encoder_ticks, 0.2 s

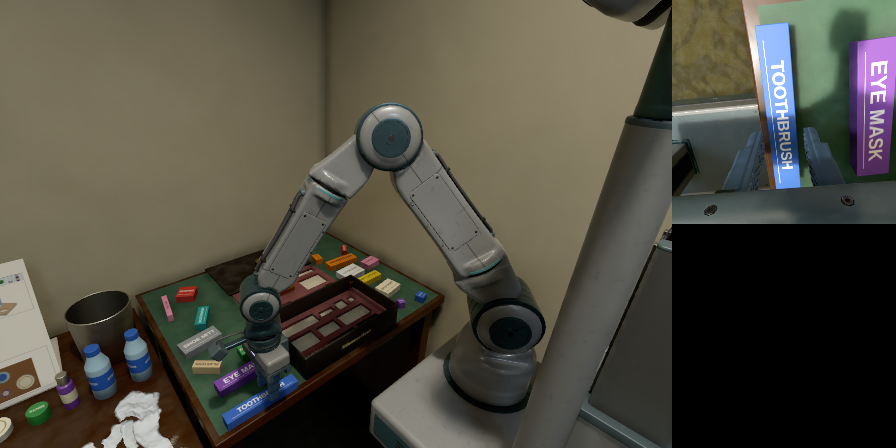R joints -37 32 15 118 -16 31 -26, 346 335 38, 0 0 -100, 100 -1 0, 35. Torso joints 448. Base. Camera -130 566 638, 69 -59 -41, -64 -77 2
1627,2414,2223,3393,1865,2405,1758,35,448,0,0,2048

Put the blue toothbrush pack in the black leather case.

1621,2429,2215,3396,1858,2387,1765,35,448,0,0,2048
